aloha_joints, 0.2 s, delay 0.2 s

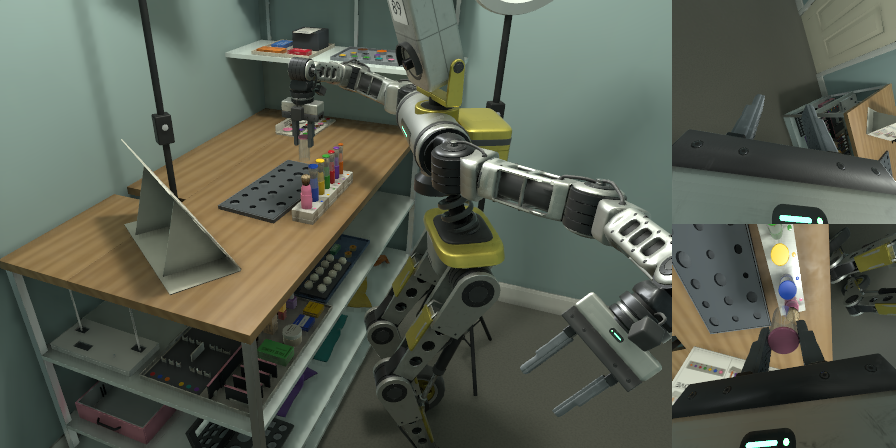R joints 92 65 -73 122 -79 106 -5, 356 -258 1040, 0 -1 -100, -89 45 -1, 33. L joints 84 129 -74 50 130 -87 -37, 63 757 1089, 71 4 -70, 45 -80 41, 50. Torso joints 404. Base. Camera 360 1239 1606, -6 -87 -49, -100 7 0
[1.461, 2.250, -1.292, 0.868, 2.263, -1.527, -0.650, 0.46, 1.606, 1.127, -1.275, 2.122, -1.387, 1.844, -0.082, 0.30, 0.404, 0.000, 0.000, 0.000]

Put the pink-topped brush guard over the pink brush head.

[1.462, 2.249, -1.293, 0.867, 2.263, -1.528, -0.651, 0.46, 1.549, 1.075, -1.293, 2.159, -1.435, 1.793, -0.006, 0.00, 0.404, 0.000, 0.000, 0.000]
